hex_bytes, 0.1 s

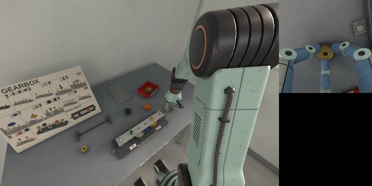R 197 550 435, 0 100 0, -96 0 28, 24, tips 0 -19 147, 18 10 146, -17 10 147. Base. Camera 569, 0 69 72, 100 0 0

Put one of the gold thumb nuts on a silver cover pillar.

83081A76A800802771F018008127F47F37F77F98007F3800800800800
